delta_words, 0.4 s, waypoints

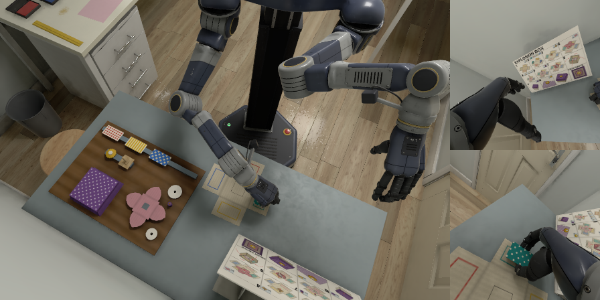R 142 980 298, 1 100 -1, 90 -1 -43, 39, tips 16 20 125, 24 74 126, 7 74 125, -10 41 61, -21 40 55. L 364 639 250, 0 100 0, 14 0 99, 96, tips 15 12 123, 21 -106 124, 4 -106 125, -13 -107 122, -28 -104 102. Base. Camera 1020, 1 90 44, 100 -1 0

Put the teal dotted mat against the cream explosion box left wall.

R right 1 down 2 ccw 1 close 15t500504500i500498500m500498499r500500500l501500501 L right 0 tipaway 0 B500500500
